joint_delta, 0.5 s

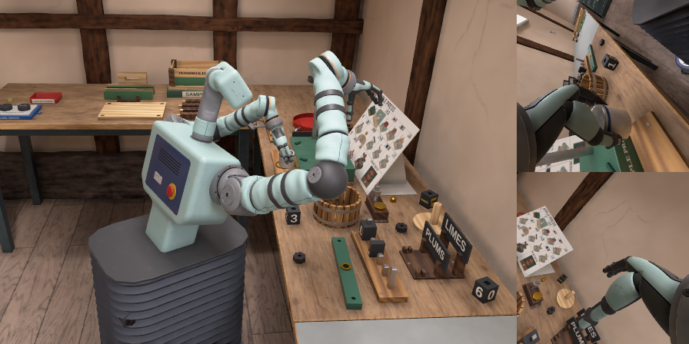R joints -4 118 81 106 130 -112 83, 440 -321 1223, 34 -3 -94, 94 -8 34, 81, tips 13 -10 103, 18 89 104, 3 90 105. L joints 69 47 -25 118 118 -100 -8, 490 71 899, 33 -9 -94, 26 97 0, 48, tips 11 -5 105, 18 -65 105, 3 -67 105. Torso joints 117. Base. Camera -523 -1194 1689, 51 72 -47, 83 -56 3

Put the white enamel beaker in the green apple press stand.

R501497501501501498500500 L501500499502499500503485t503478498i499514497m500508498 B568585502
